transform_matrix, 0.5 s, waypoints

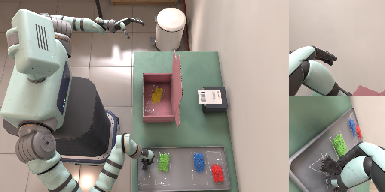R 457 -232 26, 2 -37 -93, 100 6 0, 3, tips 12 25 105, 18 40 105, 3 41 106. L 364 376 216, 72 -69 9, -66 -72 -20, 81, tips 13 10 103, 18 -89 104, 3 -89 105. Camera 440 -356 1152, -1 38 -93, 100 5 1
right matrix: -0.059 0.998 0.022 0.457 0.927 0.063 -0.369 -0.232 -0.370 -0.001 -0.929 0.026; gripper: 0.003; thumb: 0.012 0.025 0.105; index: 0.018 0.040 0.105; middle: 0.003 0.041 0.106
left matrix: -0.204 -0.660 0.723 0.364 -0.089 -0.723 -0.685 0.376 0.975 -0.204 0.089 0.216; gripper: 0.081; thumb: 0.013 0.010 0.103; index: 0.018 -0.089 0.104; middle: 0.003 -0.089 0.105

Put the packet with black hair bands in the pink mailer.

right matrix: -0.058 0.998 0.022 0.456 0.927 0.062 -0.370 -0.226 -0.371 -0.001 -0.929 0.065; gripper: 0.000; thumb: 0.014 0.049 0.098; index: 0.016 0.030 0.100; middle: 0.004 0.034 0.102
left matrix: -0.205 -0.659 0.723 0.364 -0.091 -0.723 -0.685 0.376 0.975 -0.206 0.088 0.216
